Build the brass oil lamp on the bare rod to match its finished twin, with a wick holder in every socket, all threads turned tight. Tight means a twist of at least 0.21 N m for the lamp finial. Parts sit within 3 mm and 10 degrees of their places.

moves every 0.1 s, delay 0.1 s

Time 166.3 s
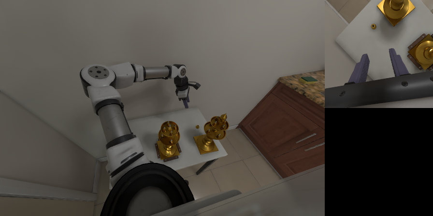C548 R548632367532595491475499403042e459552320 E486548

R535548496501490505500
R532550495501491504500
R531551493501492504500
R530551493501492505500
R529550493501492505500
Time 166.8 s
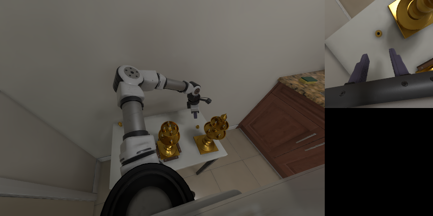C548 R565657365524597497491499400042e479559330 E486548

R525549494501492505500
R520546495500492504500
R512536497500494503500
R506526498500497502500
R502514499
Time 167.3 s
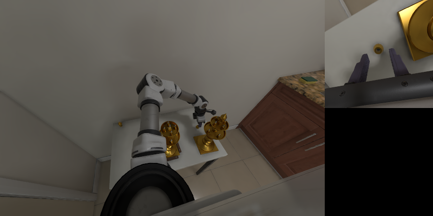C548 R573678363518598500502499400042e494569334 E486548

R500505500501499500500
hold
hold
R500507501
R500515502
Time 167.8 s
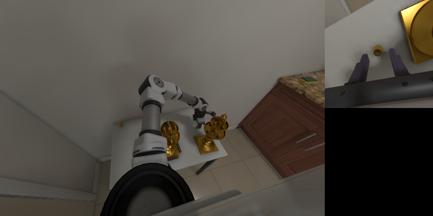C548 R574681363518598501503500400042e494570334 E486548

R500520502
R500519502
R500515501
R500510500
hold
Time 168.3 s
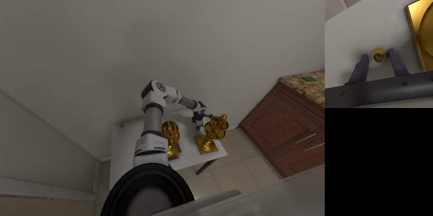C548 R574688363518598501503500400042e496577335 E486548

hold
R500502500500500500472
hold
hold
hold
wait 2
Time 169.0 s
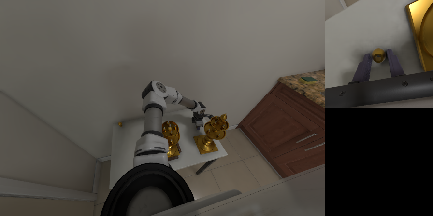C548 R574688364518598501503500400027e496577335 E486548

hold
hold
R499489500500503500500
R498476500500507500500
R493463500500516500500
R487458497500524500500
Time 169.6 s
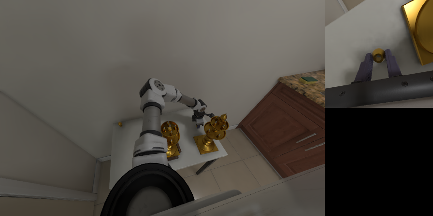C548 R572678363517598498487500401027e493572334 E486548

R480456496500528500500e475478495
R476456495500529500500e473477493
R473457494500528500500
R471458492500528500500
R470459490500528500500
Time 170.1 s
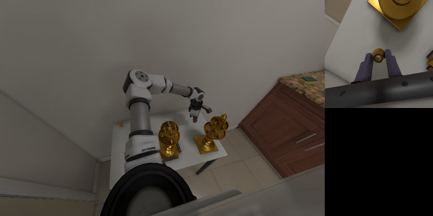C548 R560658360515598491445501417026e478560330 E486548

R470459489500529501500
R471460487500529501500
R471461485499529501500
R471463483499529500500
R472465480500530500500e472495485
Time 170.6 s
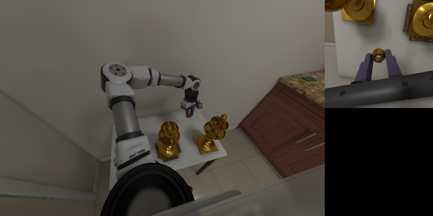C548 R545637353508598485411500455026e464551322 E486548

R472466479500530500500e472497484
R472467477500530501500e472502485
R471467476500529501500e472504484
R471468475500529500500
R471470474500530500500
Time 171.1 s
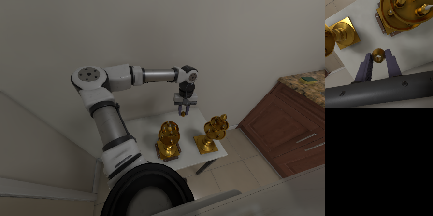C548 R530620341500599483400501507026e449551313 E486548

R472472473500530501500
R473477471500528501500
R475484471499524501500
R480492475499516501500
R486498481500508500500
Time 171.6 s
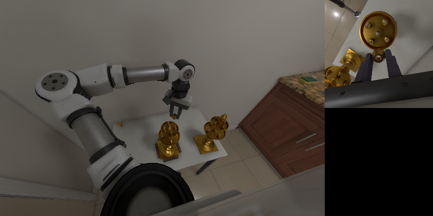C548 R517610327491599485413500549026e438549303 E486548

R493501489
hold
hold
hold
hold
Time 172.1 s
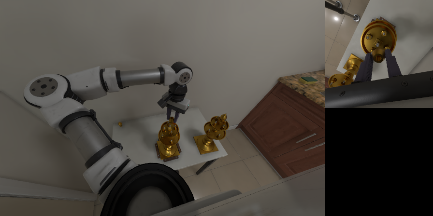C548 R515610324491599485414500551026e436549300 E486548

R497501495
R495503491
R495506491
R496507494
R498508497
R500510499
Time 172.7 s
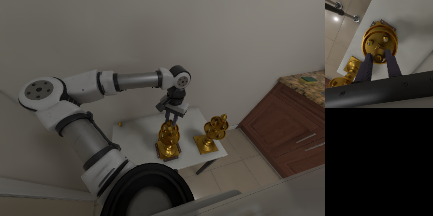C548 R513612321492599485414500551027e433551298 E486548

R500513500e501502502
R500515500
R500516500
R501514500
R500509500
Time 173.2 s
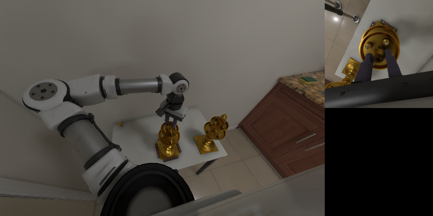C548 R513620321491599485414500551027e433553300 E486548

R500505500500500500510
R500502500500500500509
R500501500
hold
hold
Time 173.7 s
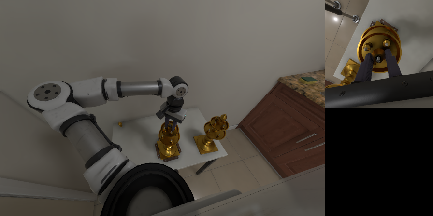C548 R513622321491599485414500551033e433554300 E486548

hold
hold
hold
R500486503500498500500
R498473506501496500506
R483471511504489498500
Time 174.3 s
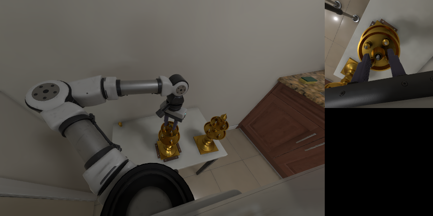C548 R513616322492599486413500549036e433552299 E486548

R466479516506482497500
R453492520507479497500
R449504521506481498500e474506457
R449514521506483499500e478510461
R450520521505485499500e481514466
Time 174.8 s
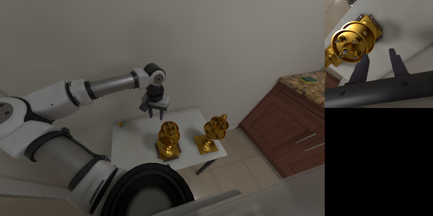C548 R488615333500600496401500516042e420553278 E486548

R452526521505486500500e485516473
R453530521505486500500
R456534521505487500500
R458536521505487500500
R459537522505488501500
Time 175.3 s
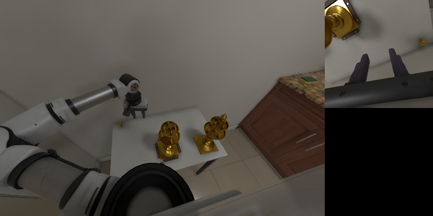C548 R467630342501600504400501494042e414563267 E486548

R459537522505488501500
R459536522505488502500
R459535522505488502500
R458534523505488501500
R456533523505488501500
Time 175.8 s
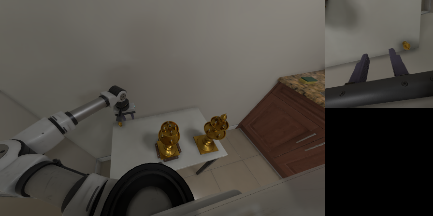C548 R445648353497599511404500473042e412573265 E486548

R455531523505487502500
R455531523505487502500
R459531521505487503500
R465531518504488503500
R479528512503491502500
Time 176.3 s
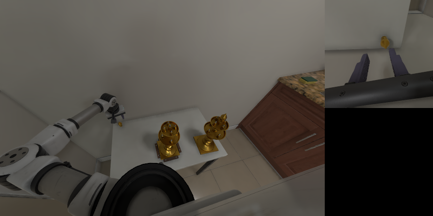C548 R423664364490598517412500452042e413583268 E486548

R491523506502494501500
R499514503
hold
hold
hold
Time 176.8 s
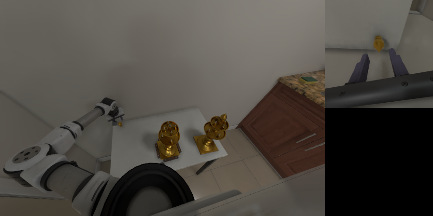C548 R421671366488598519415500447042e414587269 E486548

hold
R499511501
R497522503
R497530503
R498528503e504519503
R499522501
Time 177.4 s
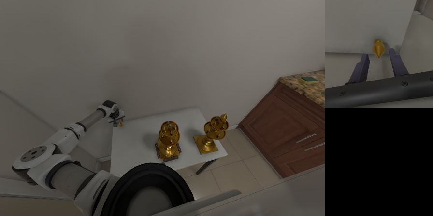C548 R420680366488598518415500447042e415593271 E486548

R500514501
R500506500
R500502500
hold
R500500500500500500473
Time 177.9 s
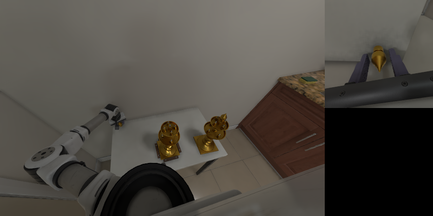C548 R420685367488598519415500448042e416595272 E486548

hold
hold
hold
hold
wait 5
R500487499500497500500
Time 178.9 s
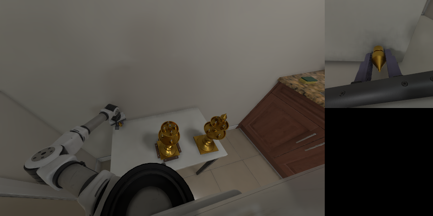C548 R420685367488598519415500447027e416595272 E486548

R502475497500493500500
R507465491501485500500
R515464482500477500500
R521465474500473500500
R527468469499472500500
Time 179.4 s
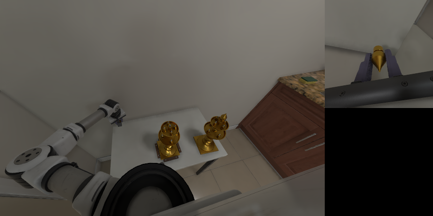C548 R425669360483597515434500425027e413586267 E486548

R531470468499474499500e496489487
R533469470499475499500e497490490
R535469473499476499500
R537467477499477500500
R539465482500479500500
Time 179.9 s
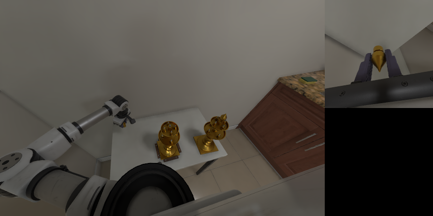C548 R444652344478597505477500403027e412580264 E486548

R540464486500479500500
R540464489499480499500
R541463492499481499500
R541463494499481500500
R542463495499481500500e514468529
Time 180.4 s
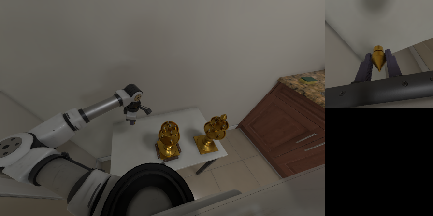C548 R465633340477597497512500401027e415572274 E486548

R543464494500481499500e517465528
R543464492500481499500e517470525
R543466489499480499500
R542468485499480500500
R542471478499479500500
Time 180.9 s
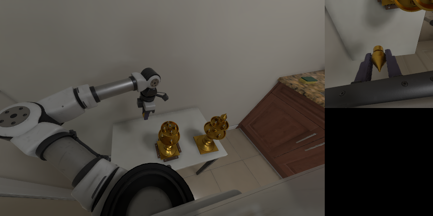C548 R487615334480597490545500411027e424557287 E486548

R541475471500477500500
R539481466500476499500
R538485464499476499500
R537490468499475499500e511491511
R534493476499475499500e512494513
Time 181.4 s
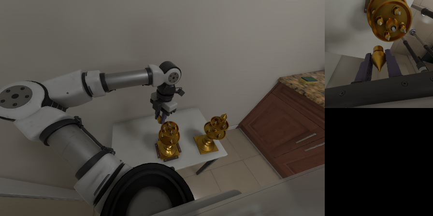C548 R504607319485597483576501435027e430547292 E486548

R526498493499482499500
R517500507500491500500
R509501509500497500500
hold
hold
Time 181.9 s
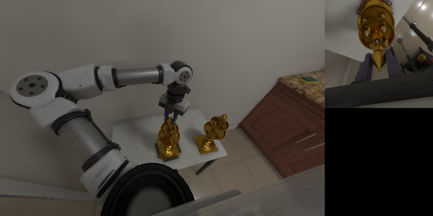C548 R512607319488597481586500449027e435545297 E486548

hold
R501501501
R501503502
R501504502
R501504502
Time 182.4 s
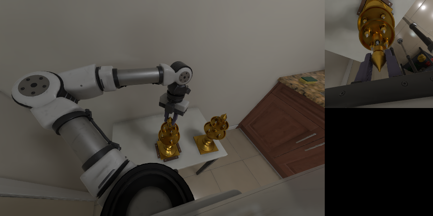C548 R513608319488597481586500448027e435546298 E486548

R501505502
R501505502
R501505501
R500505500
R500506500
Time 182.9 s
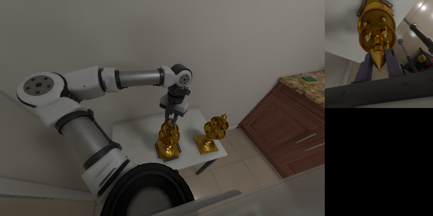C548 R513611320488597481586500448027e435547299 E486548

R500506500
R500505500
R500505500
R500499500
hold
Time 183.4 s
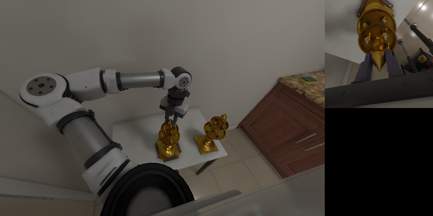C548 R513613320488597481586500448027e435548299 E486548

hold
hold
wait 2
R500499500500500499510
R500500500
R500500501505500496500
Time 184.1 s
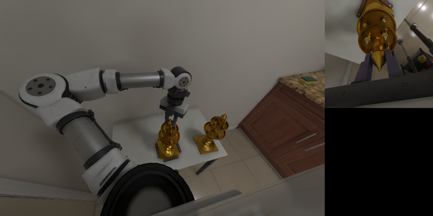C548 R513613320488597481586500448027e435548299 E486548

R501500501510500493500
R500499501513500491500
R500499501513500492500
R500500501509500495500
hold
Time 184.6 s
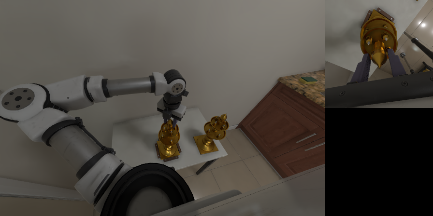C548 R513613321500600500586500448037e428550290 E486548

hold
R501500500499500500478
hold
hold
hold
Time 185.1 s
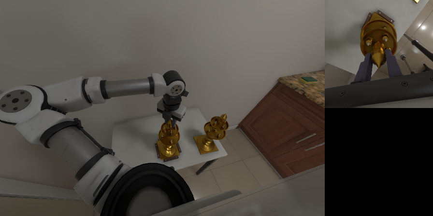C548 R513613321500600500586499448027e428550290 E486548

hold
hold
R499500500501521500500
R499500500501542500500
R499500500501552500500
R499500500501552501500
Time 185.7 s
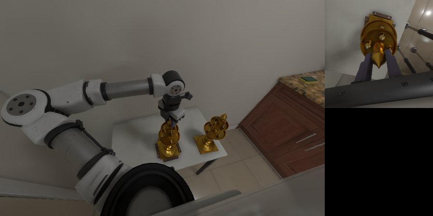C548 R513613320501600500553499415027e427556292 E486548

R499500500501553501500
R499500500501553500500
R499500500502553500500
R499500500502553500500
R499500500502553500500
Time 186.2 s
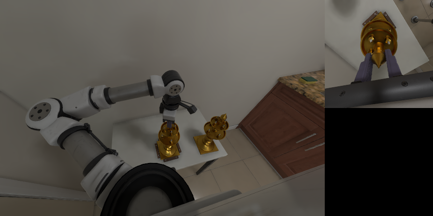C548 R513613321501600499462500408027e427567295 E486548

R499500499502553500500e501502500
R499500499502553500500
R499500499502554500500e498497497
R499500499501554500500e499497498
R499500499501553500500
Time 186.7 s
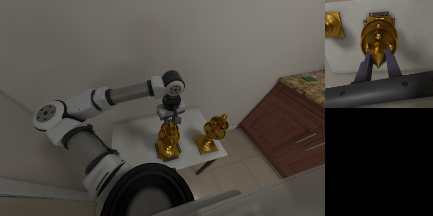C548 R513613321500600500402500478027e427568296 E486548

R499500499501553500500e499502499
R499500499501553500500e499498498
R498500499501553500500
R498500499501551500510
R498500499501543501500
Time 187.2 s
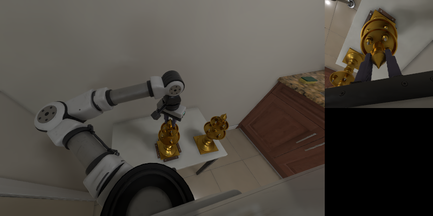C548 R513613321501600500425501566027e427571297 E486548

R498500499500532501500
R498500499500518501500
hold
hold
hold
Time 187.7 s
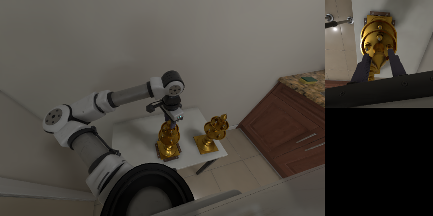C548 R513613321500600500448500585037e427574298 E486548

hold
hold
R500500500500477500500
R500500500500454500500
R500500500499443500500
R500500500499442499500
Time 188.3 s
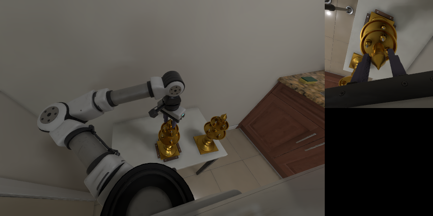C548 R513613321500600500408500539037e427569296 E486548

R500500500499442499500
R500500500499442500500e499475492
R500500500499442500500
R500500500500442500500
R500500500500442499500
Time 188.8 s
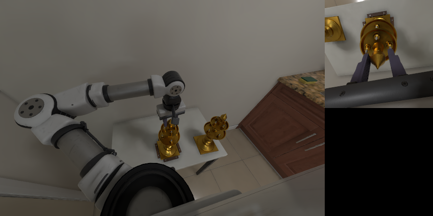C548 R513613321500600500414500449037e427557292 E486548

R500499500499442499500
R500500500499442499500
R500500500499442500500e502489497
R501500500499443500500e502494499
R501500501499443499500e500503501
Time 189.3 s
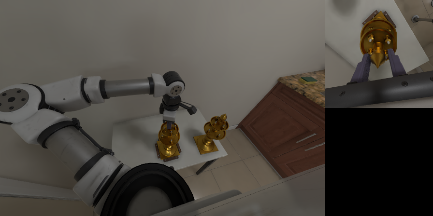C548 R513613321500600500510500401037e428548290 E486548

R500500500500442500500e500498499
R500499500500442500500e499503501
R500500500499442500500e500498499
R500500500499442499500e499503500
R499500500499442500500e500497498
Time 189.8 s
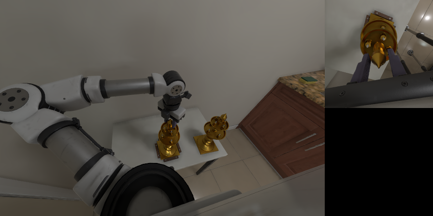C548 R513613321501600500586499450037e428548289 E486548

R500500500499442500500e499503501
R500500500499442500500e501498500
R501500500500442500500e499502501
R500500500500442500500e500497499
R500500500499442500500e499503501
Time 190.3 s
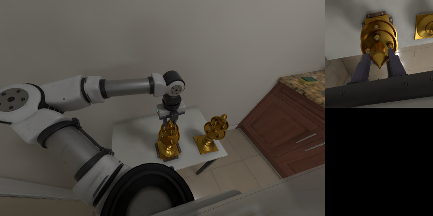C548 R513613321501600500587499549037e428548289 E486548

R500500500499442500500e501496499
R500500500499444500463e502490496
R500500500500454500500e500496498
R500500500500467500500e499504502
R500500500500482500500
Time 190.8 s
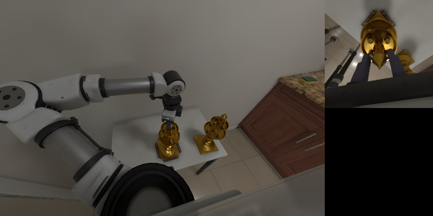C548 R513613321500600501519499598027e428547289 E486548

R500500499499493500500
hold
hold
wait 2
R499500499500523500500
R499500500500547500500
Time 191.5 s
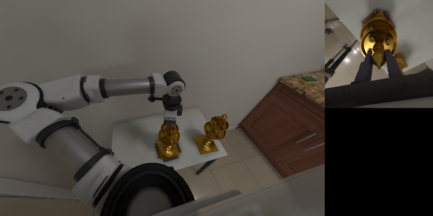C548 R513613321501600500523500597027e428549289 E486548

R499500500500558500500e496527509
R499500499501558500500
R499500499501558500500
R499500499501558500500e499525508
R499500499501558500500
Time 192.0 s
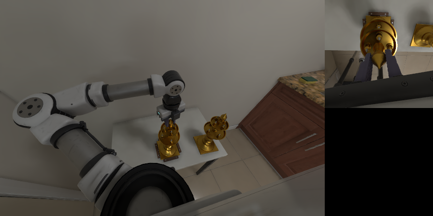C548 R513613321500600499595500530027e427561294 E486548

R499500499501559500500
R499500499501559500500
R499500499501558500500e498507500
R498500499501558500500
R498500499501558500500e499504499
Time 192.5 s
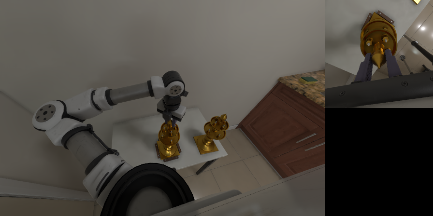C548 R513613321501600500574499433027e427569296 E486548

R498500499501559501500e500497499
R498500499501559501500
R498500500501558501500e499494498
R498500500502558501500e501495499
R498500500502558501500e500500500
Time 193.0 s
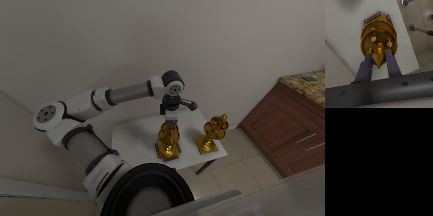C548 R513613321501600499480499402027e427568296 E486548

R498500500502558501500e500497499
R498500500502558500500
R498500500502559500500e499500498
R498500500501559500500e499498498
R498500500501558500500e499498498
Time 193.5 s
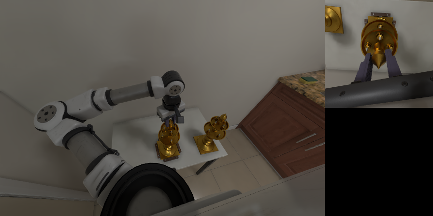C548 R513613321501600499402501478027e427568296 E486548

R499500500502558500500e499498498
R499500500502558500500
R499500500501558500500e499507501
R499500500501557501510e499497499
R499500500501547501500
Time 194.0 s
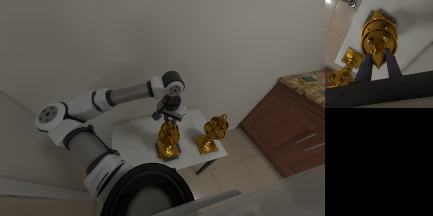C548 R513613320501600500424501565027e427569296 E486548

R499500500501533501500
R499500500501518500500
hold
R499500500500501501500
hold
